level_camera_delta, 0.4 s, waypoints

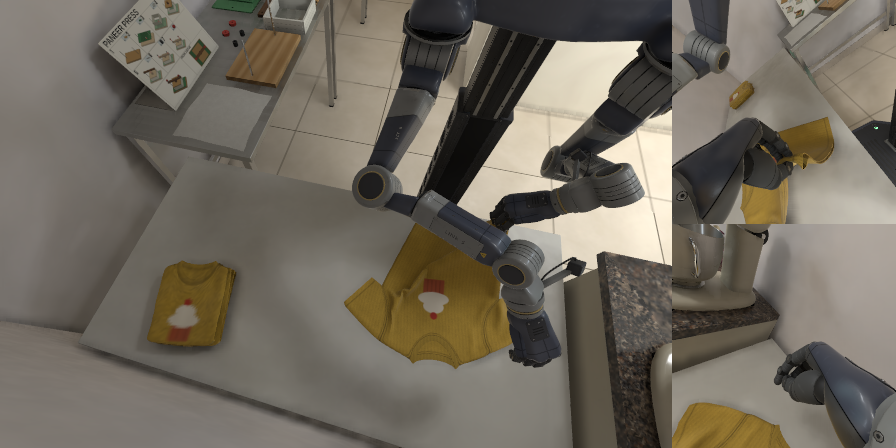R 393 708 59, 21 98 -6, 25 -11 -96, 0, tips 14 60 118, 24 52 122, 3 52 123, -12 51 122, -28 52 109. L 418 718 364, -1 100 0, 99 1 -17, 1, tips 15 -41 123, 21 -56 125, 4 -57 124, -12 -52 121, -28 -55 109. Base. Camera 943, -2 90 44, 100 3 0

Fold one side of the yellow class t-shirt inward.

R517521508500500500533t497461507i504524503m499519501r499524501l499521501 L506516509500500500499t501491497i500506498m500501499r500500500l500500500 B500500500
